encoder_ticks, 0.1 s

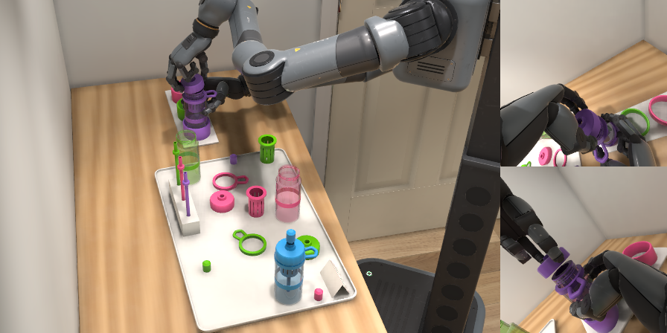R joints 12 -3 -30 77 25 -10 59, 619 109 89, 24 94 -25, 97 -25 0, 51, tips 17 13 124, 27 80 125, 6 80 125, -14 43 57. L joints 61 39 -66 93 45 -98 110, 627 115 173, -11 -10 -99, -66 -74 15, 50, tips 17 -12 123, 26 -79 125, 6 -80 124, -14 -43 56. Torso joints 770. Camera -85 1511 1183, 28 -72 -64, -93 -37 0
2185,2013,1704,2922,2335,1929,2717,51,17,13,124,27,80,125,6,80,125,-14,43,57,2747,2495,1294,3108,2564,934,3301,50,17,-12,123,26,-79,125,6,-80,124,-14,-43,56,770

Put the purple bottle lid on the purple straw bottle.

2185,2014,1704,2922,2336,1929,2717,36,19,43,117,26,65,123,6,66,121,-13,43,57,2743,2495,1298,3097,2575,944,3285,36,18,-28,122,26,-71,124,6,-71,122,-13,-43,56,770
